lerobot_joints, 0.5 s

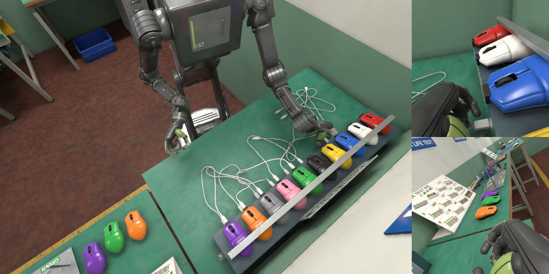R joints -25 12 -14 128 -55 -55 141, 409 -260 105, 92 16 -35, 17 -99 -1, 10, tips 17 29 107, 18 65 108, 6 43 74, -10 40 66, -22 39 59. L joints 32 9 -14 71 -34 -98 124, 567 357 35, 44 23 -87, 39 -92 -5, 13, tips 16 -27 106, 18 -66 109, 7 -44 65, -10 -42 58, -22 -41 52. Torso joints 458. Base. Camera 778 -252 855, -47 13 -87, 36 93 -5
{"right_j1.pos": -24.6, "right_j2.pos": 12.2, "right_j3.pos": -13.9, "right_j4.pos": 127.9, "right_j5.pos": -55.3, "right_j6.pos": -54.5, "right_j7.pos": 140.7, "right_grip.pos": 10, "right_thumb_x.pos": 17.5, "right_thumb_y.pos": 29.1, "right_thumb_z.pos": 106.6, "right_index_x.pos": 17.6, "right_index_y.pos": 64.8, "right_index_z.pos": 107.7, "right_middle_x.pos": 5.8, "right_middle_y.pos": 43.2, "right_middle_z.pos": 73.7, "right_ring_x.pos": -10.0, "right_ring_y.pos": 39.8, "right_ring_z.pos": 66.4, "right_little_x.pos": -21.5, "right_little_y.pos": 38.7, "right_little_z.pos": 59.5, "left_j1.pos": 31.7, "left_j2.pos": 8.5, "left_j3.pos": -14.3, "left_j4.pos": 71.3, "left_j5.pos": -34.1, "left_j6.pos": -98.4, "left_j7.pos": 124.5, "left_grip.pos": 13, "left_thumb_x.pos": 16.0, "left_thumb_y.pos": -27.2, "left_thumb_z.pos": 106.3, "left_index_x.pos": 17.7, "left_index_y.pos": -66.1, "left_index_z.pos": 109.1, "left_middle_x.pos": 6.5, "left_middle_y.pos": -43.9, "left_middle_z.pos": 65.1, "left_ring_x.pos": -9.7, "left_ring_y.pos": -41.8, "left_ring_z.pos": 57.6, "left_little_x.pos": -21.9, "left_little_y.pos": -40.8, "left_little_z.pos": 52.4, "t1.pos": 457.6, "forward.pos": 0.0, "left.pos": 0.0, "turn_left.pos": 0.0}

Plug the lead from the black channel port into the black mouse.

{"right_j1.pos": -24.6, "right_j2.pos": 12.2, "right_j3.pos": -13.9, "right_j4.pos": 127.9, "right_j5.pos": -55.3, "right_j6.pos": -54.5, "right_j7.pos": 140.7, "right_grip.pos": 11, "right_thumb_x.pos": 17.4, "right_thumb_y.pos": 28.5, "right_thumb_z.pos": 106.0, "right_index_x.pos": 17.6, "right_index_y.pos": 64.4, "right_index_z.pos": 107.6, "right_middle_x.pos": 5.7, "right_middle_y.pos": 43.3, "right_middle_z.pos": 73.9, "right_ring_x.pos": -10.0, "right_ring_y.pos": 39.8, "right_ring_z.pos": 66.5, "right_little_x.pos": -21.3, "right_little_y.pos": 38.8, "right_little_z.pos": 59.4, "left_j1.pos": 27.8, "left_j2.pos": 10.0, "left_j3.pos": -13.9, "left_j4.pos": 77.1, "left_j5.pos": -31.9, "left_j6.pos": -96.7, "left_j7.pos": 121.6, "left_grip.pos": 13, "left_thumb_x.pos": 17.1, "left_thumb_y.pos": -26.6, "left_thumb_z.pos": 106.3, "left_index_x.pos": 17.1, "left_index_y.pos": -67.4, "left_index_z.pos": 107.9, "left_middle_x.pos": 6.5, "left_middle_y.pos": -43.6, "left_middle_z.pos": 73.5, "left_ring_x.pos": -9.7, "left_ring_y.pos": -40.7, "left_ring_z.pos": 64.7, "left_little_x.pos": -21.7, "left_little_y.pos": -39.5, "left_little_z.pos": 58.0, "t1.pos": 457.5, "forward.pos": -0.1, "left.pos": 0.0, "turn_left.pos": 0.0}
